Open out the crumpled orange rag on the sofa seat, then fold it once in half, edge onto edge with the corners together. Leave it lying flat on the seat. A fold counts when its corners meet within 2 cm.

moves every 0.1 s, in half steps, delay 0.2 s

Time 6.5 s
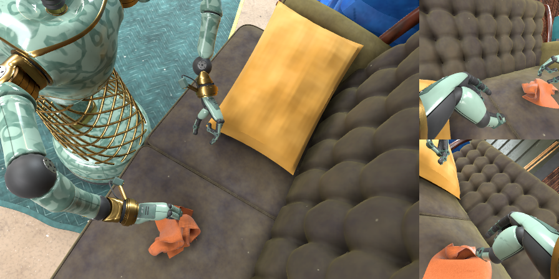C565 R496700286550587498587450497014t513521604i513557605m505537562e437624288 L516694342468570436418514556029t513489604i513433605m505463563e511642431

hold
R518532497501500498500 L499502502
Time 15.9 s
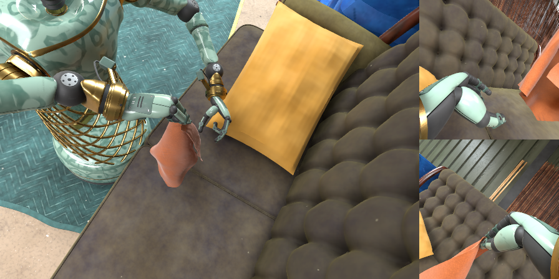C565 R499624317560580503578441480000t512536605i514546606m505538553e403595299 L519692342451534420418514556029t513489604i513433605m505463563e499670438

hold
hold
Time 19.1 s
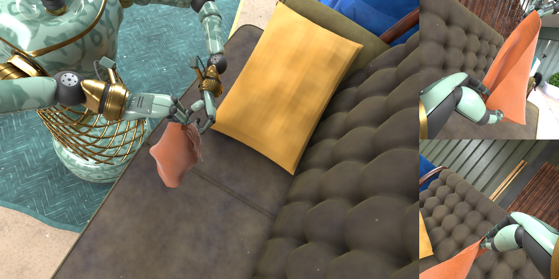C565 R499624317560580503578441480000t512536605i514546606m505538553e403595299 L502670335428537441442514580017t513481604i513440605m505463562e508655433

hold
Lt500497500i500504500
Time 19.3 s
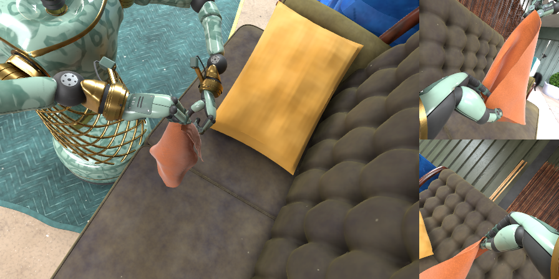C565 R499624317560580503578441479000t512536605i514546606m505538553e403595299 L502670335428537441442514580014t513479604i513442605m505463562e508655433

Lt500497500i500504500
Ri510458469 Lt500497500
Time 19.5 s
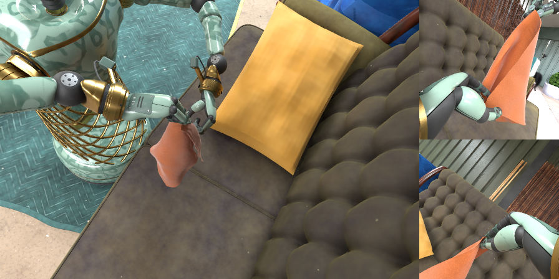C565 R499624317560580503578441480000t512536605i514546606m505538553e403595299 L502670335428537441442514580011t513477604i513444605m505463562e508655433

Lt500496500i500504500
Lt500496500i501504500
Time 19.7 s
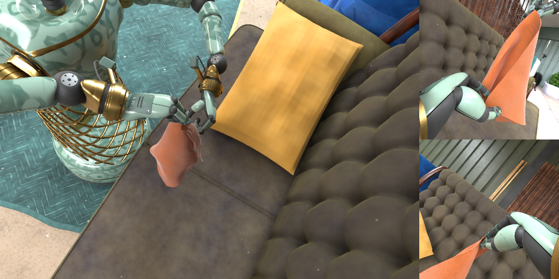C565 R499624317560580503578441479000t512536605i514546606m505538553e403595299 L502670335428537441442514580008t513475604i513446605m505463562e508655433

Lt500496500
Lt500496500i501504500
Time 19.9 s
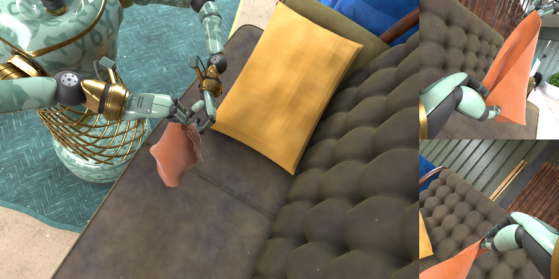C565 R499624317560580503578441479000t512536605i514546606m505538553e403595299 L502670335428537441442514580006t513473604i513448605m505463562e508655433

Lt500496500i500504500
Lt500496500i500504500
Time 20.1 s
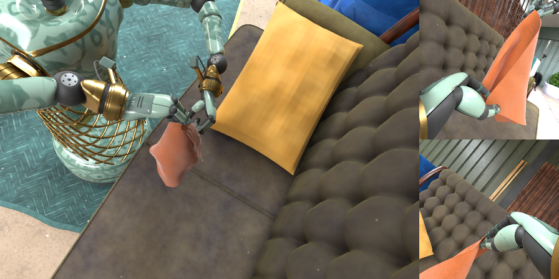C565 R499624317560580503578441479000t512536605i514546606m505538553e403595299 L502670335428537441442514580002t513471604i514450605m505463562e508655433

Lt500496500i500504500
Lt499496500i500504500
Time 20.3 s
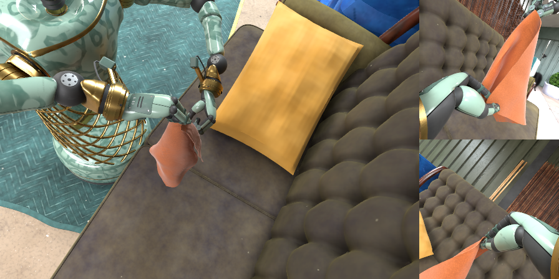C565 R499624317560580503578441479000t512536605i514546606m505538553e403595299 L502670335428537441442514580000t513469604i514452605m505463562e508655433

Lt500495500i501505499
Lt500494500i501506499
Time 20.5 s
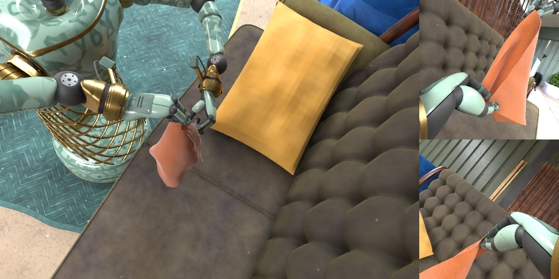C565 R499624317560580503578441479000t512536605i514546606m505538553e403595299 L502670335428537441442514580000t513467605i514454605m505463562e508655433

Lt500492499i501507498
Lt501488496i502512496
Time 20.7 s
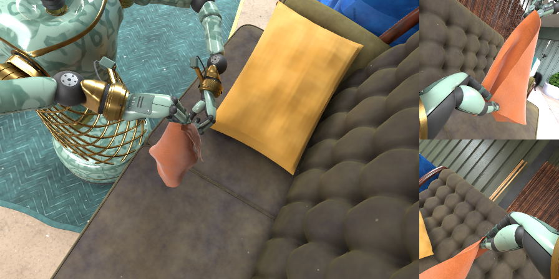C565 R499624317560580503578441480000t512536605i514546606m505538553e403595299 L502670335428537441442514580000t513467605i514454606m505463562e508655433

Lt503473487i505528487m500500498
Lt506458475i510541472m500500497
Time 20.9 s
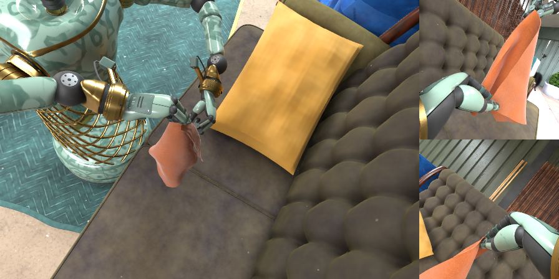C565 R499624317560580503578441479000t512536605i514546606m505538553e403595299 L502670335428537441442514580000t513466606i514453606m505463562e508655433

Lt506455471i510542468
Ri510458469 Lm500500497
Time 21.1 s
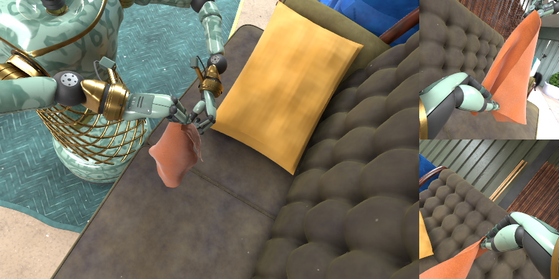C565 R499624317560580503578441479000t512536605i514546606m505538553e403595299 L502670335428537441442514580000t513467606i514455606m505463561e508655433

hold
R501504498 L502500501499500497500m500500497
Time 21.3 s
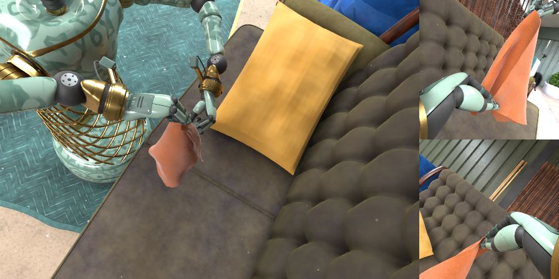C565 R499624317560580503578441479000t512536605i514546606m505538553e403595299 L502670335428537441442514580000t513466606i514454606m505463560e508655433

R510516483500502500500e514514483 L522496501502494485500
R522528466502504501500e527530465 L546492501507486472500m500500497
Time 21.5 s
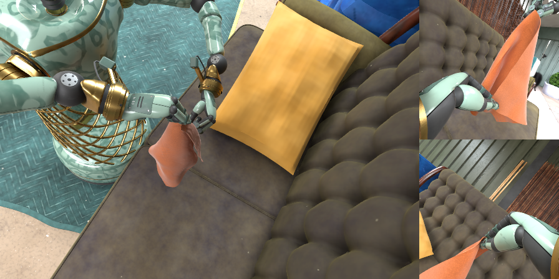C565 R499624317560580503578441479000t512536605i514546606m505538553e403595299 L502670335428537441442514580000t513465606i513454606m505463558e508655433

R528534456502504501500e529532466 L554490498509482468500
R528536456502504501500e527526476 L554488498510482467500m500500498
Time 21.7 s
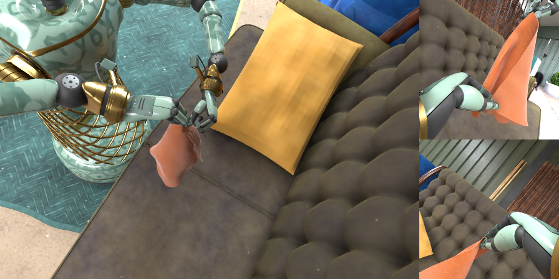C565 R500625316560580502578441479000t512536605i514546606m505538553e405597298 L504670335431541440441517579000t513465605i513454606m505463557e509653433

R526536459502504501500e528520484 L551486499510482467500m500500498
R526536462502504501500e528516488 L549484498509480468500
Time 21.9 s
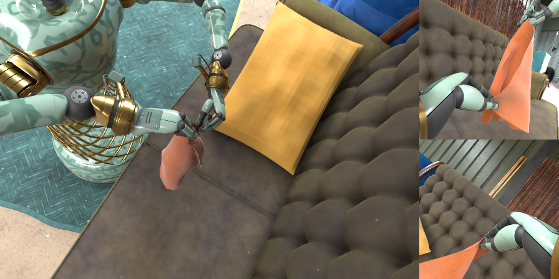C565 R503628310560580502578442477000t512536605i514546606m505538553e408601293 L511669335441551438438521576000t513465605i513453606m505463555e510648433

R527538465501504503500e529516489 L549484496509480468500m500499498
R527540465501506503500e532514493 L548482493511480469500
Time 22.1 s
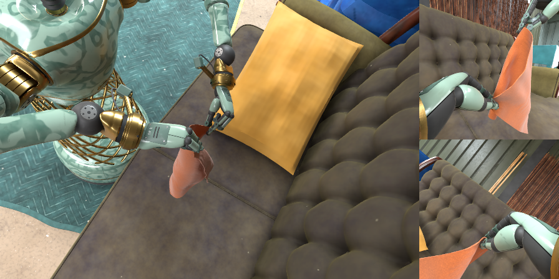C565 R506632306559580502578443476000t512536605i514546606m505538553e410603291 L517668335452560436436526573000t513465605i513453606m505463554e511641432

R527540465502506501500 L548480493512478470500e478382441
R526542467502504501500 L550480497513476468500e466392430
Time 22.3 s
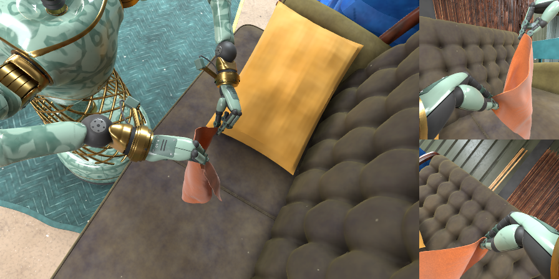C565 R509636302559581502579444474000t512536605i514546606m505538553e413606290 L523666334465567435434532569000t513465605i513453606m505463553e511631430

R526542467502504501500 L551480495513476468500e459414426
R529542470502504501500 L551480492512476470500e459434423
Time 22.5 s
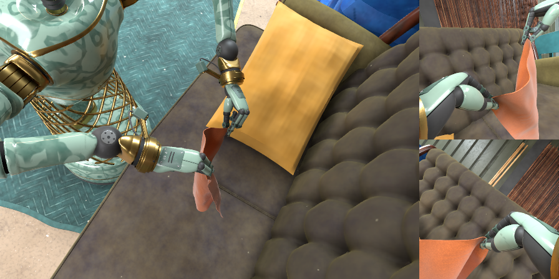C565 R513641297558581501578444472000t512536605i514546606m505538553e416608288 L529664333477573436433536565000t513465605i513453606m505462552e509619423

R530542471502504501500 L547480490512476470500e455450421
R529540473502504501500i510458469 L545482489514474471500e452466419
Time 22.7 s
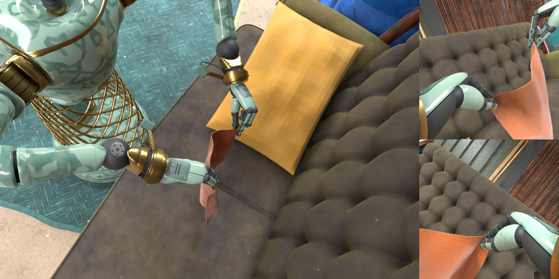C565 R516645293558582501578445471000t512536605i514546606m505538553e420611287 L535662332492578438432541561000t513465605i513453606m505462552e505609416

R529538473502504501500 L542486487513474473500e451480417
R529534477502504501500 L537486487512476475500e455492421
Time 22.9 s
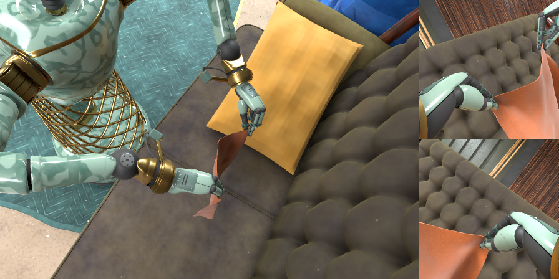C565 R519650290557582501578446469000t512536605i514546606m505538553e423614286 L541660331506581442431546557000t513464605i513453606m505462552e500603407

R518522489 L523492492507484483500i511543468
R504508500 L505498499
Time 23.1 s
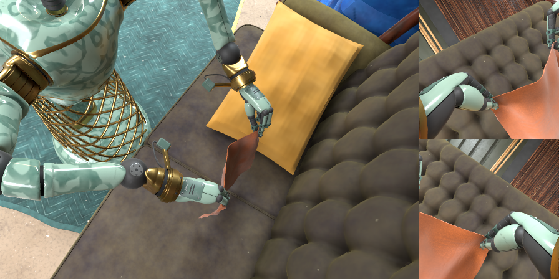C565 R523654287557582501578447468000t512536605i514546606m505538553e427617286 L546658330520583447431550552000t513464605i513453606m505462552e495601398

R498502503
L498502503t507457472
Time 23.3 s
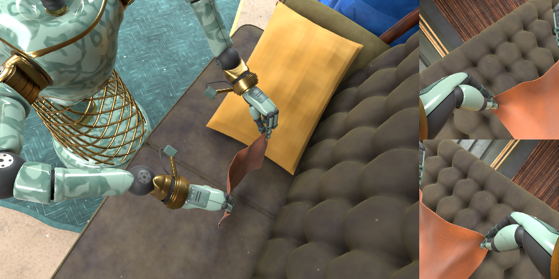C565 R525657285556583501578447467000t512536605i514546606m505538553e429619286 L550656329529583452431553549000t513464605i513453606m505462552e491601392

hold
hold
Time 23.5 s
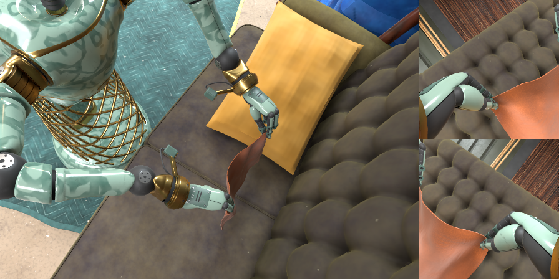C565 R525657285556583500578447467000t512536605i514546606m505538553e429619286 L550656329530582452431553549000t513464605i513453606m505462552e491601392

R499500502
hold
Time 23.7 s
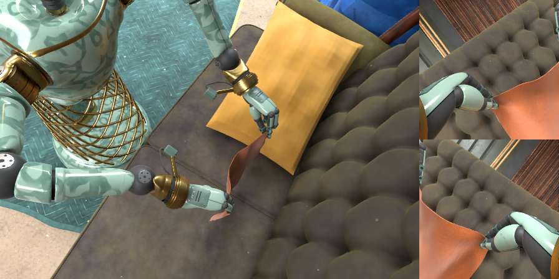C565 R525657285556583500578447467000t512536605i514546606m505538553e429619286 L550656329530582452431553549000t513464605i513453606m505462552e491601392

hold
hold
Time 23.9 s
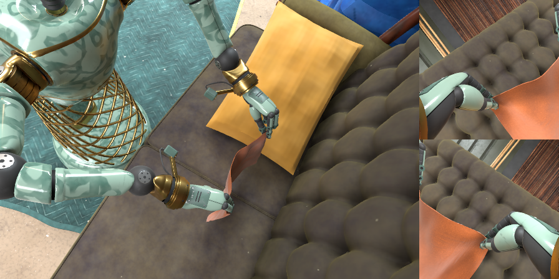C565 R525657285556583500578447467000t512536605i514546606m505538553e429619286 L550656329529582452431553549000t513464605i513453606m505462552e491601392

hold
hold
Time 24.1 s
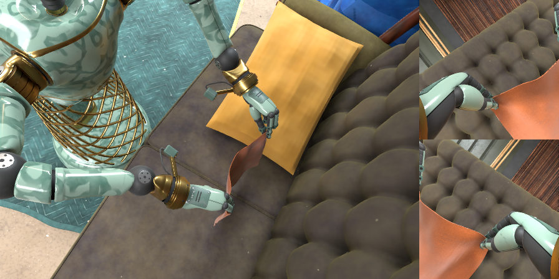C565 R525656285556583500578447467000t512536605i514546606m505538553e429619286 L550656329529582452431553549000t513464605i513453606m505462552e491601392

hold
hold
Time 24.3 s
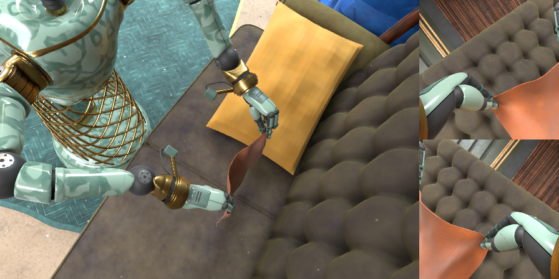C565 R525656285556583500578447467000t512536605i514546606m505538553e429619286 L550656329529582452431553549000t513464605i513453606m505462552e491601392

Ri510458469
hold
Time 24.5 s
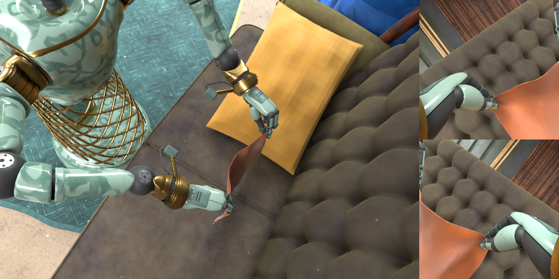C565 R525656285556583500578447467000t512536605i514546606m505538553e429619286 L550656329529582452431553549000t513464605i513453606m505462552e491601392

hold
hold
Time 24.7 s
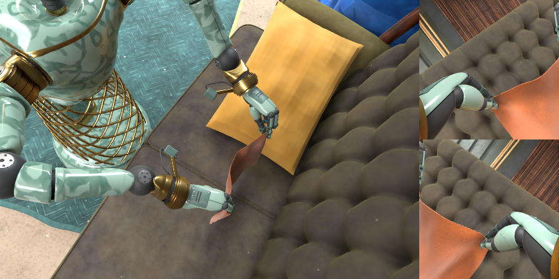C565 R525656285556583500578447467000t512536605i514546606m505538553e429619286 L550656329529582452431553549000t513464605i513453606m505462552e491601392

hold
hold
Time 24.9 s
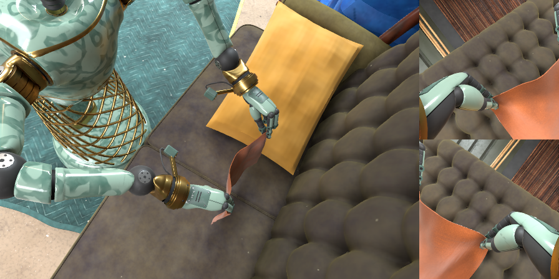C565 R525656285556583500578447467000t512536605i514546606m505538553e429619286 L550656329529582452431553549000t513464605i513453606m505462552e491601392

hold
hold
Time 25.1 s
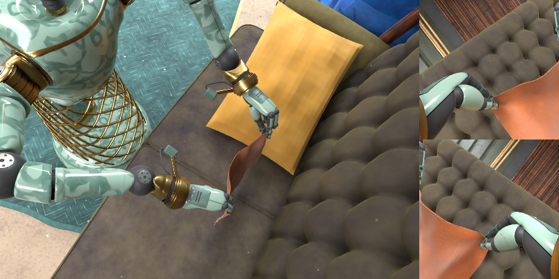C565 R525656285556583500578447467000t512536605i514546606m505538553e429619286 L550656329529582452431553549000t513464605i513453606m505462552e491601392

Li511543468
hold
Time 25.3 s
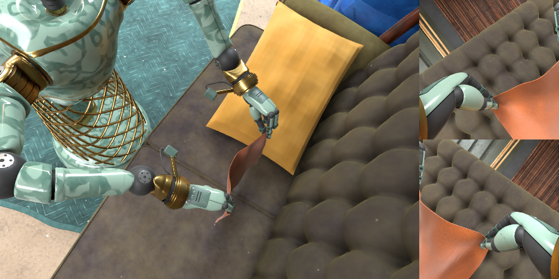C565 R525656285556583500578447467000t512536605i514546606m505538553e429619286 L550656329529582452431553549000t513464605i513453606m505462552e491601392

hold
hold
